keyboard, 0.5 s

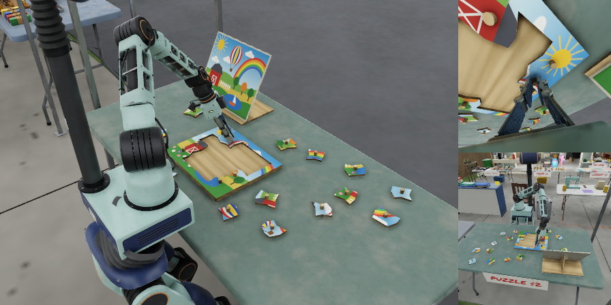R -33 975 1428, 40 92 -2, 4 0 100, 13. Base. Camera 1019, -2 59 80, 100 3 0

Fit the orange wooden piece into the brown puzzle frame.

> r3 z22
